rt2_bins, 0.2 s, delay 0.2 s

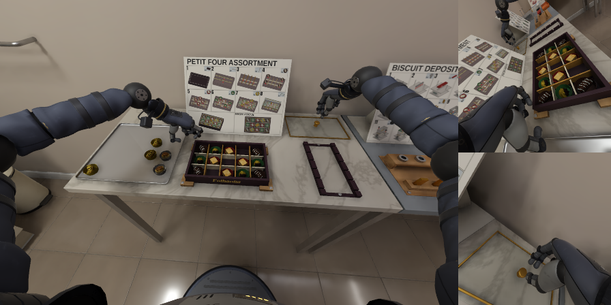R 741 -377 77, 1 0 -100, 100 -3 1, 14, tips 15 32 124, 24 62 125, 7 61 125, -10 40 66, -21 39 59. L 574 181 53, 0 0 -100, -31 95 -1, 29, tips 16 -17 107, 16 -78 107, 6 -44 73, -10 -41 62, -22 -40 57. Base. Head 2 48. Camera 129 3 485, 67 3 -74, 4 -100 0

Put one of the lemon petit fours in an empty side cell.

0 128 128 128 128 128 128 218 128 128 128 128 128 128 128 128 128 128 128 128 128 128 128 133 163 127 128 128 114 178 128 128 128 128 128 128 128 128 128 128 128 129 128 128 129 128 128 128 128 128
